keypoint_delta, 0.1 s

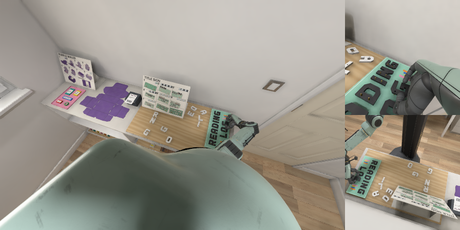R 464 892 461, -31 95 9, 31 1 95, 20, tips 23 29 129, 23 82 131, 8 54 76, -13 52 67. Base. Head 41 58. Camera 937, 0 85 52, 100 0 0

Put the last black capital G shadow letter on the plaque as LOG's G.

R500503499505501517496500488t500509497i501490496m500499500r500500500 B500500500
